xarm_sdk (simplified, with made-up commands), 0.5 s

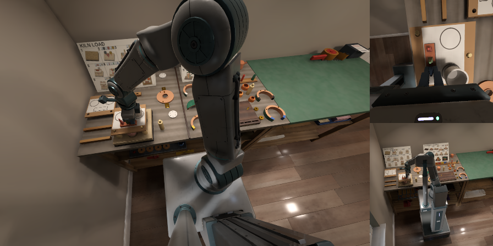R 359 341 972, 0 18 -98, 100 0 0, 10. Base. Camera -10 139 1493, 51 -9 -86, -17 -99 0
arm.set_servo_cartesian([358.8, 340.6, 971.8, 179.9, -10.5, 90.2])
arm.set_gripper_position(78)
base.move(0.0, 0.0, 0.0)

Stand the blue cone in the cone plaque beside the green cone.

arm.set_servo_cartesian([358.9, 340.7, 971.7, 179.9, -10.5, 90.2])
arm.set_gripper_position(155)
